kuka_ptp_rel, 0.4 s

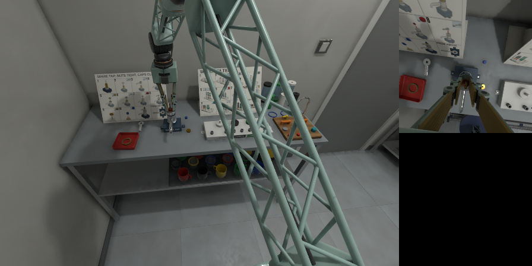R joints -18 47 79 0 54 18, 897 283 161, 0 0 -100, 0 -100 0, 24. Torso joints 143. Camera 62 201 737, 72 -8 -69, -10 -99 0

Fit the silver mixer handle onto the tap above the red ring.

PTP_REL {A1 0.01, A2 -0.34, A3 -0.14, A4 0.01, A5 0.46, A6 -0.01}
GRIP(35.8)
